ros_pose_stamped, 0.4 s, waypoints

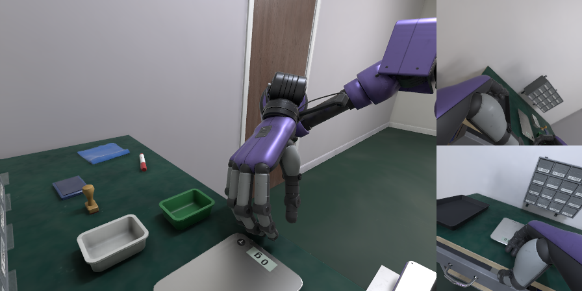R 685 -380 41, 3 34 -94, 100 0 3, 60, tips 26 39 218, 37 125 219, 7 125 219, -22 126 213, -48 129 191. L 636 68 182, 23 -97 -11, -96 -24 11, 168, tips 26 18 216, 37 -182 218, 7 -183 219, -22 -184 213, -49 -181 180. Camera 1084 -145 389, -62 -70 -36, -76 65 2
right_pose: {position: {x: 0.6853, y: -0.3803, z: 0.0409}, orientation: {x: -0.696, y: -0.696, z: -0.134, w: 0.112}}
right_gripper: {position: 0.0600}
right_thumb: {thumb_x: 0.0261, thumb_y: 0.0386, thumb_z: 0.2179}
right_index: {index_x: 0.0365, index_y: 0.1250, index_z: 0.2193}
right_middle: {middle_x: 0.0067, middle_y: 0.1247, middle_z: 0.2193}
right_ring: {ring_x: -0.0216, ring_y: 0.1258, ring_z: 0.2128}
right_little: {little_x: -0.0479, little_y: 0.1294, little_z: 0.1912}
left_pose: {position: {x: 0.6362, y: 0.0685, z: 0.1819}, orientation: {x: 0.609, y: -0.429, z: 0.501, w: 0.440}}
left_gripper: {position: 0.1680}
left_thumb: {thumb_x: 0.0263, thumb_y: 0.0185, thumb_z: 0.2162}
left_index: {index_x: 0.0369, index_y: -0.1823, index_z: 0.2183}
left_middle: {middle_x: 0.0070, middle_y: -0.1829, middle_z: 0.2193}
left_ring: {ring_x: -0.0219, ring_y: -0.1839, ring_z: 0.2128}
left_little: {little_x: -0.0491, little_y: -0.1808, little_z: 0.1800}

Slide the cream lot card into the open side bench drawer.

right_pose: {position: {x: 0.6881, y: -0.3805, z: 0.0410}, orientation: {x: -0.696, y: -0.696, z: -0.134, w: 0.112}}
right_thumb: {thumb_x: 0.0262, thumb_y: 0.0380, thumb_z: 0.2177}
right_index: {index_x: 0.0365, index_y: 0.1251, index_z: 0.2193}
right_middle: {middle_x: 0.0068, middle_y: 0.1248, middle_z: 0.2192}
right_ring: {ring_x: -0.0215, ring_y: 0.1259, ring_z: 0.2127}
right_little: {little_x: -0.0479, little_y: 0.1296, little_z: 0.1912}
left_pose: {position: {x: 0.6361, y: 0.0684, z: 0.1819}, orientation: {x: 0.609, y: -0.429, z: 0.501, w: 0.440}}
